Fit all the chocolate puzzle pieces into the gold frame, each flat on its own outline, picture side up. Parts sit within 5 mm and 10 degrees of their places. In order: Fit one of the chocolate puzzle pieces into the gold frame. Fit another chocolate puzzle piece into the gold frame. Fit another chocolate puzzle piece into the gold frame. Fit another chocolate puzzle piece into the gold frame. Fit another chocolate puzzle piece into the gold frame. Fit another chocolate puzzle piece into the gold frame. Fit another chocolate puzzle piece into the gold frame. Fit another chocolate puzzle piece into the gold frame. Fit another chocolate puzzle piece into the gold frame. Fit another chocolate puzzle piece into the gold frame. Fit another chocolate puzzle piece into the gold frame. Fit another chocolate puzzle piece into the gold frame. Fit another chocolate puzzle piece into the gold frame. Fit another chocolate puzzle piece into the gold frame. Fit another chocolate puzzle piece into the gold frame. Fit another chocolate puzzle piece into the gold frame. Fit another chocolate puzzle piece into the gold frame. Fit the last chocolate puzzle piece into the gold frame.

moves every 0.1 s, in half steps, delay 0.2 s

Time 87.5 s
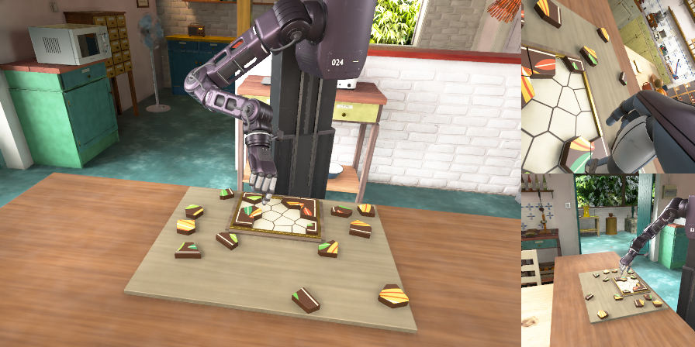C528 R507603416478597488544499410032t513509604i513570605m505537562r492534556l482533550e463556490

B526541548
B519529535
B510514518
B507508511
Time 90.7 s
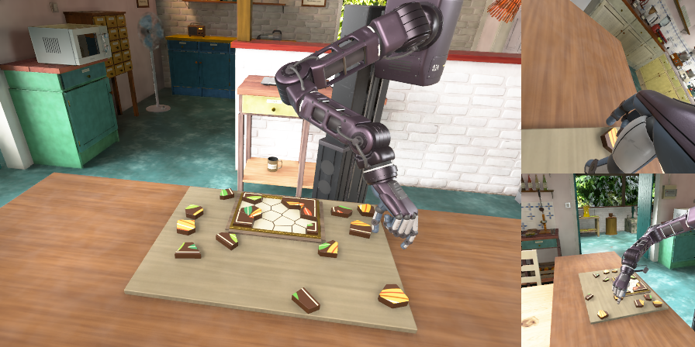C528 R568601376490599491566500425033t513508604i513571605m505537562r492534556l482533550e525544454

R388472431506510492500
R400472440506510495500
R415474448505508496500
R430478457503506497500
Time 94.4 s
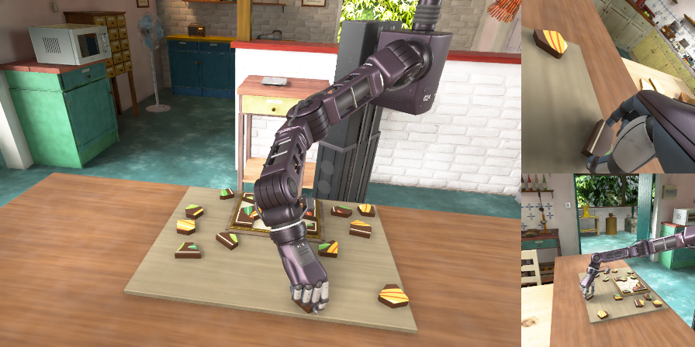C528 R527616351499600500556500417027t513512604i513567605m505537562r492534556l482533550e533560431

Rt501512498i501488498m500500497l501500498
Rr500500497
Rt500513498i501487498m500500497l501500498
Rm500500497r500500498l500500498
Rr500500498
Rm500500497r499500498l500500498
hold
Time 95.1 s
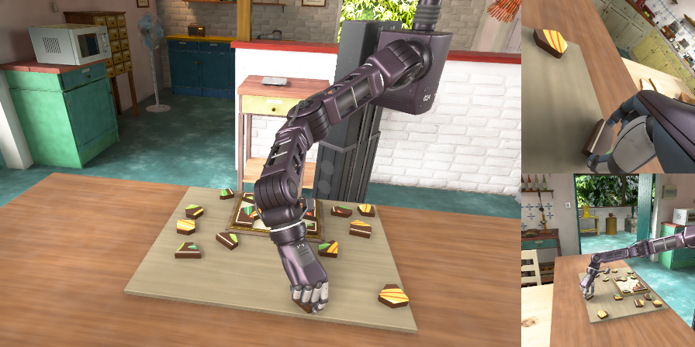C528 R527616351499600500556500417024t513514604i512565605m505537558r492534552l483533547e533560431

R503498503m500500498r500500498l500501498
Rm500500498r500500498
hold
Rm500501498r500501498l500501499
hold
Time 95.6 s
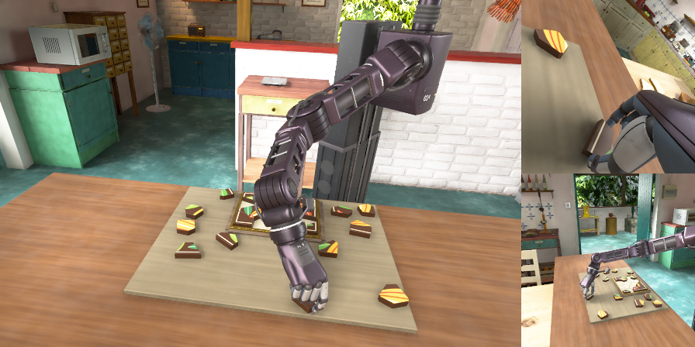C528 R527616352499600500556500417024t512514604i512565605m505537554r492534549l482534544e533560431

R503496500
R503488500e502490496
R504476502e502478496
R504464502r500501499l500501499e503464497
R503456503e503456497
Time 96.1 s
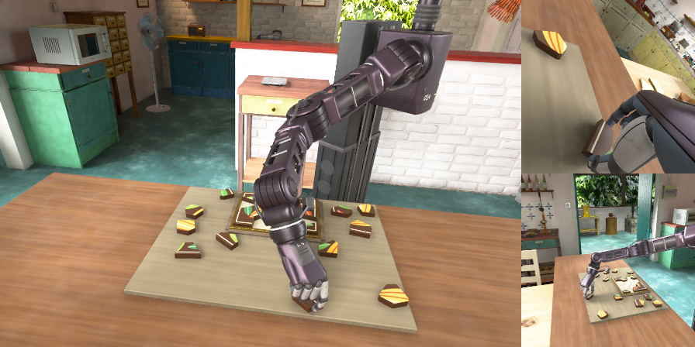C528 R527615351500600500556500417025t512514604i512565605m505538553r492535548l482535543e533560431

R503446503e500452497
R503440503e499450498
R504442502e499450498
R504452502e502454496
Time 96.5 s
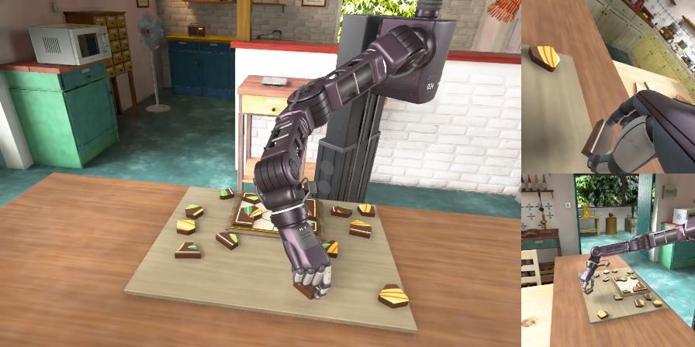C528 R527606351499600500556500417025t512514604i512565605m505538553r492536547l482536542e532552432

R503454500e502454496
R501458502e502458496
R503458503e503460497
R504456502e503458497
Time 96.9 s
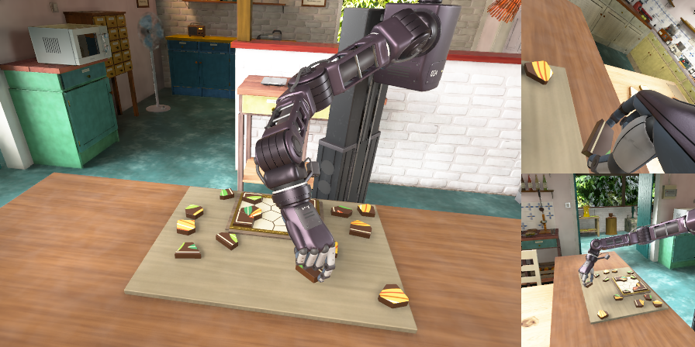C528 R527596351499600500556500417025t512514604i512565605m505538553r492536547l482536542e532542432

R504454502e503456497
R504454502e502456496
R503456503e502456496
R503456503e502456496
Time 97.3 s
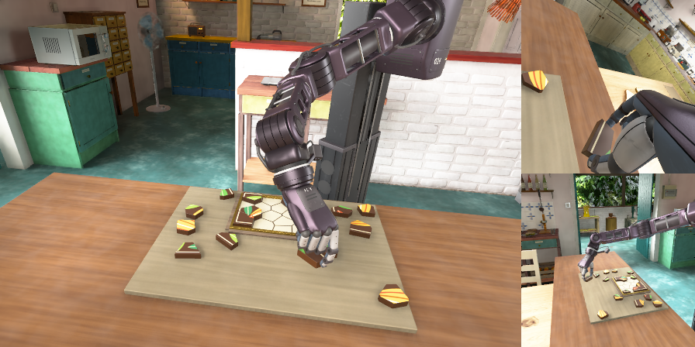C528 R527588351499600500556500417025t512514604i512565605m505538553r492536547l482536542e532534432

R501456502e502456496
R503456500e503458495
R504458502e505460496
R504456502e505456496
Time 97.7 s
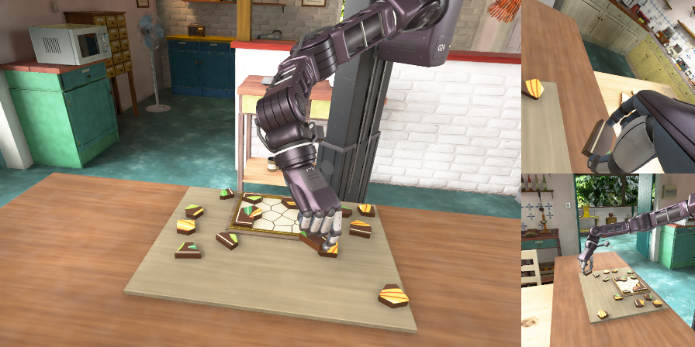C528 R527579351500600500556500417025t512514604i512565605m505538553r492536547l482536542e532525432

R504452502e503454497
R503454503e502454496
R503458503e505456496
R503468503e508462494
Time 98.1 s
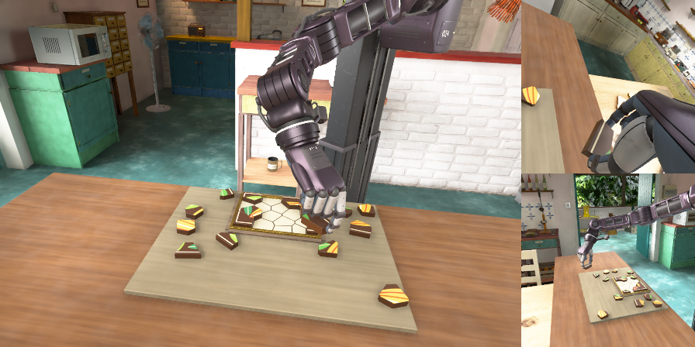C528 R527570351499600500556500417025t512514604i512565605m505538553r492536547l482536542e532516432

R504478502e506474495
hold
R503496500
R503496500
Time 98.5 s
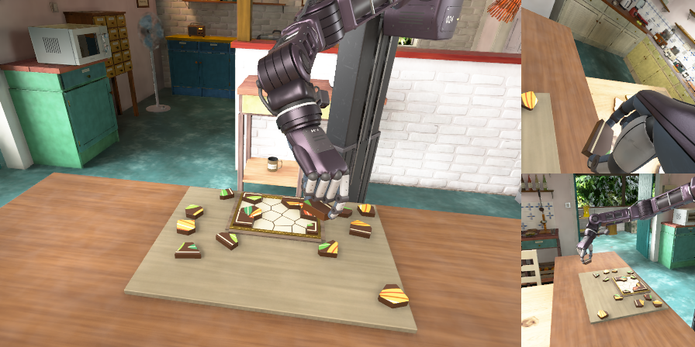C528 R527565352499600500556500417025t512514604i512565605m505538553r492536547l482536542e533509431

hold
hold
R504500507500502500500
R502506514
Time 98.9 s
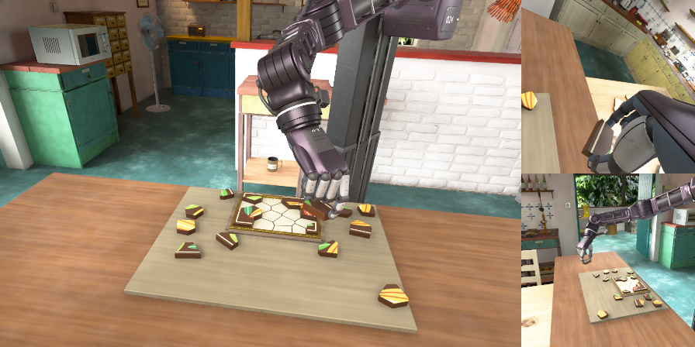C528 R527565351499600500556500417025t512514604i512565605m505538553r492536547l482536542e533509431

R499518524500504500500
R498528535500506500500
R497540549500512500500
R496550564500516500500
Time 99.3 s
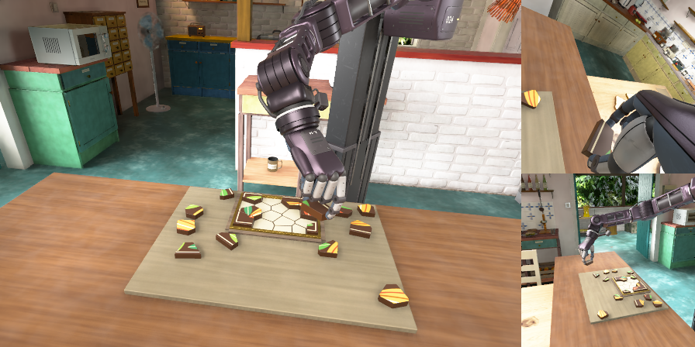C528 R527568354500600500554500416025t512514604i512565605m505538553r492536547l482536542e532510434

R492560575500524500500
R491568583500530500500
R491572586500542500500
R492574587500554500500
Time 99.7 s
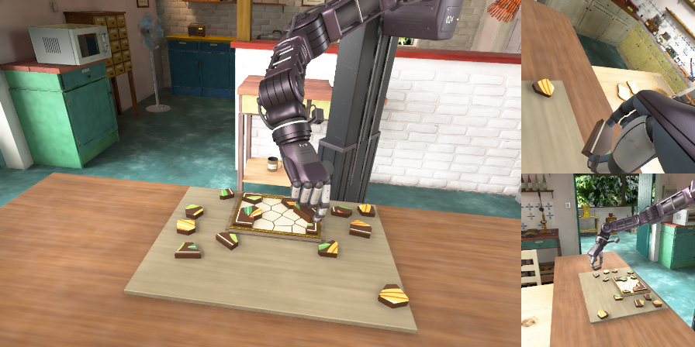C528 R525578367500600500543500410025t512514604i512565605m505538553r492536547l482536542e529516447

R492572584500566500500
R494570583500576500500t502512498e536560590
R495564575499588498500e577596587
R495558566500600500500
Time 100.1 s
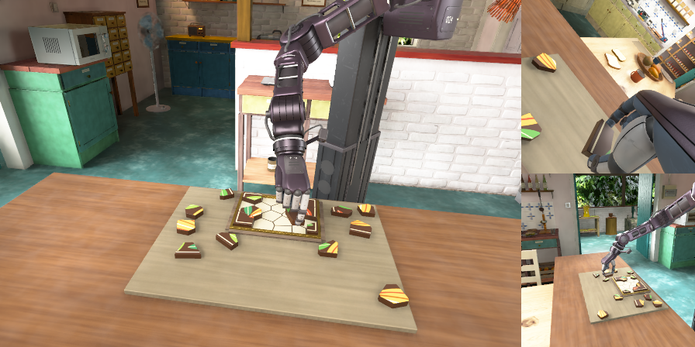C528 R523593384500600500506500400025t512514604i512565605m505538553r492536547l482536542e528522465

R495550556501608502500
R496542548501610502500
R496534539501612502500
R497528531501608502500
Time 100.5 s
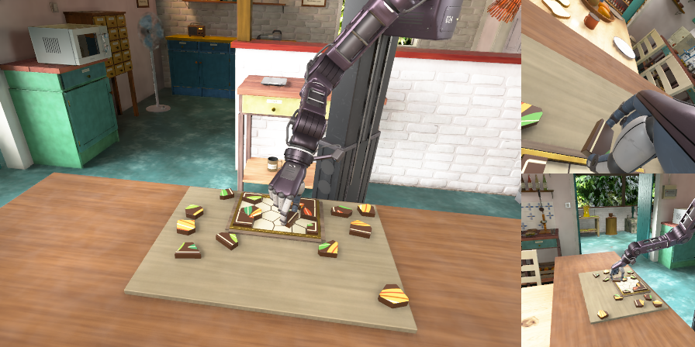C528 R521604397501600500442500418025t513514604i512565605m505538553r492536547l482536542e547542479

R498520523501600502500
R498514517501588502500
R499508511501574502500
R501504507501558502500
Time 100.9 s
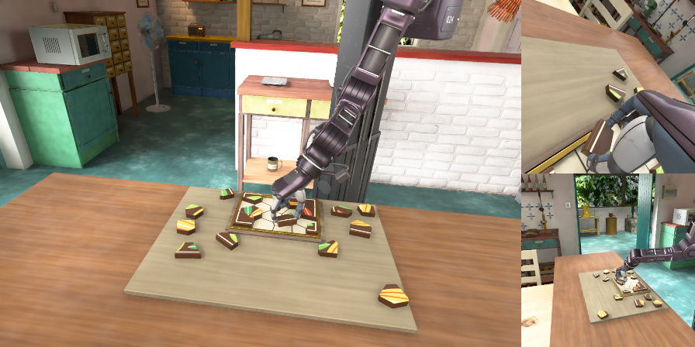C528 R521609402501600499403500475025t513514604i512565605m505538553r492536547l482536542e571554472

R501502504503540500500t500512498
R501500502503524500500
hold
hold
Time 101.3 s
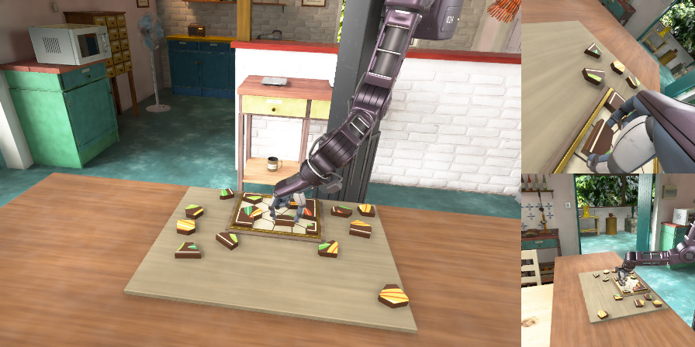C528 R520610404500600500401500511025t513514604i512565605m505538553r492536547l482536542e578555461

hold
R498500504500496500500
R495502504500494500500
R497504505
R501506502
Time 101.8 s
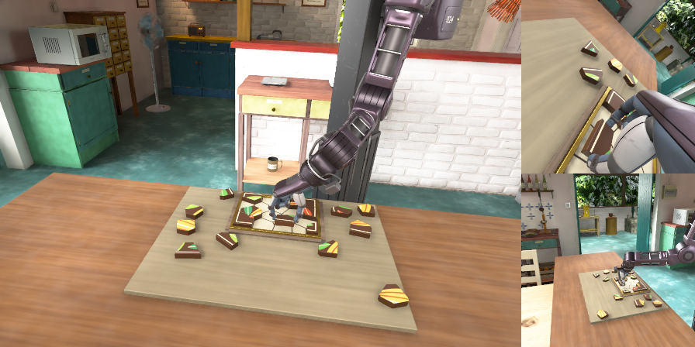C528 R520610404500600500401500513025t513514604i512565605m505538553r492536547l482536542e578555460

R503510500
R502512499
R503514500
R503514500
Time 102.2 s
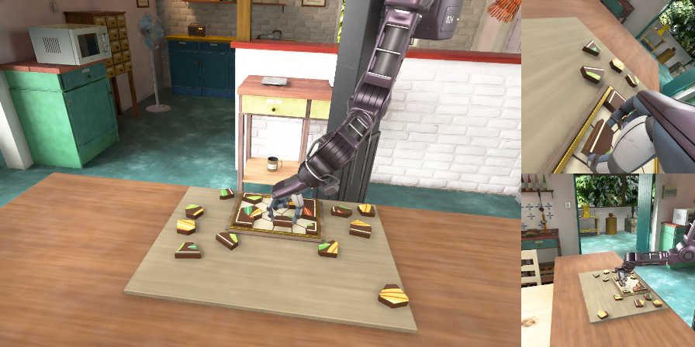C528 R520612404500600500401500511025t513514604i512565605m505538553r492536547l482536542e577555460

R502510499
R500506497
hold
Rt499509499i501491499
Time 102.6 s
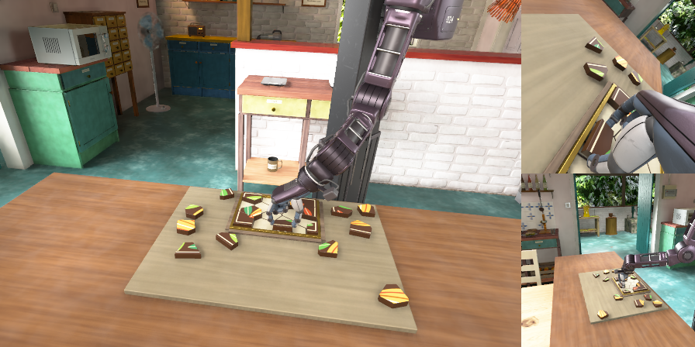C528 R519615404500600500401500511025t513514604i512565605m505538553r492536547l482536542e577555459

R503500500t500503500i501497500
Rt500499500i500501500
Rt501497500i500503500
Rt501497500i500503500
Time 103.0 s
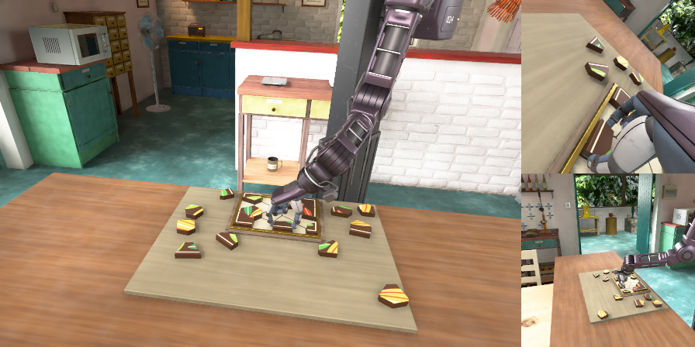C528 R519615404500600500401500511025t512513604i512565605m505538553r492536547l482536542e577555459

hold
Rt500498500m500499502r500500501l500500501
Ri500501500m500500505r500499503l500499503
Rm500500505l500498503
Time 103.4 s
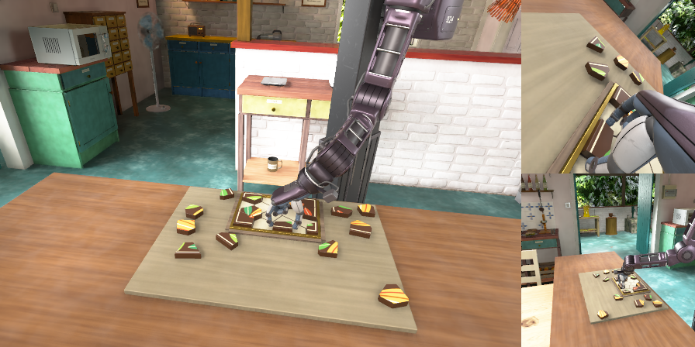C528 R520615404500600500401500511030t513510604i513568605m505538553r492536547l482536542e577555459

Rm500500505r500499505l501498505
Rm500500505l500499502
Rm500499504
Rr500500502l500500501
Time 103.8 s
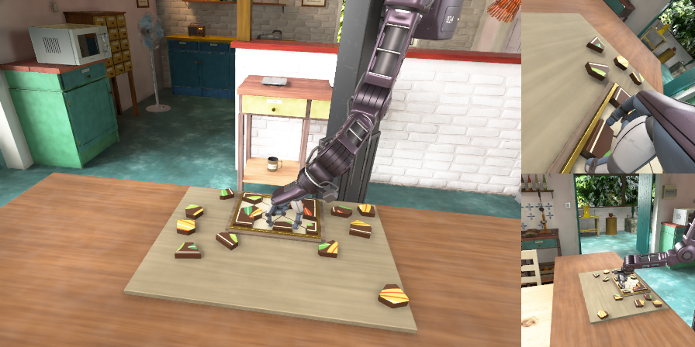C528 R519615404500600500401500511031t513509604i513569605m505537559r492534551l482533547e577555459

Rr500499503l501499503
R501496502m500500501
R501492502
R501484502
R502476499500498500500
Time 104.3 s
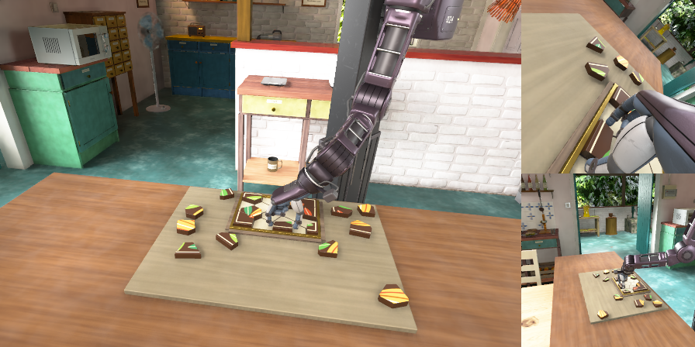C528 R519615404500600500401500511031t513509604i513569605m505536562r492534555l482533550e577555459

R496468498500494500500t500504500i500496500e488498510
R486464493503486500500t500509500i501491500m500500498r500500498l500501499
R471464487504472502500t500504500i500497500m500500499r499500500l500501500
R455466480506458501500t500499500i500502500m500500501
